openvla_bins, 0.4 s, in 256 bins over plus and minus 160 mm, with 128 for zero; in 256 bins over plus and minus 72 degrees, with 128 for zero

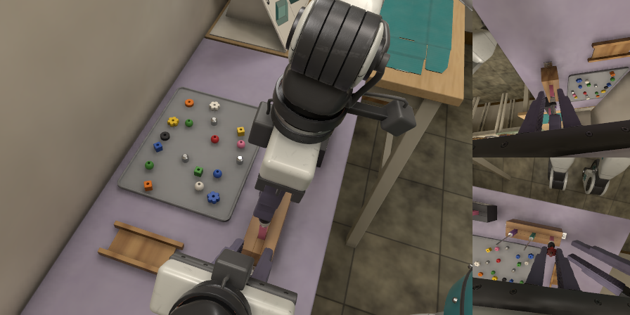R 40 58 534, -15 57 81, -28 76 -59, 20. L 19 125 528, 22 -9 97, -94 -28 19, 28. Base. Camera 605, 3 -61 -79

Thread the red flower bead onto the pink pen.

128 137 141 128 128 128 0 128 128 128 128 128 128 55 128 128 128
